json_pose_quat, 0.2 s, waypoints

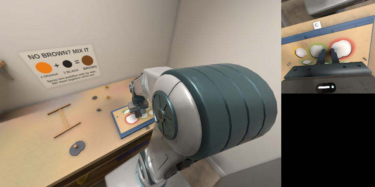R 317 -74 34, 0 1 -100, 18 98 1, 19. Base. Head -31 40. Camera -4 106 533, 65 -40 -65, -52 -85 0
{"arm": {"position": [0.317, -0.074, 0.034], "rotation": [0.002, 0.091, 0.996, 0.003], "gripper": 0.019}, "base": [0.000, 0.000, 0.000], "head": [-0.548, 0.707]}

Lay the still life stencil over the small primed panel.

{"arm": {"position": [0.319, -0.073, 0.034], "rotation": [0.001, 0.090, 0.996, 0.003], "gripper": 0.018}}
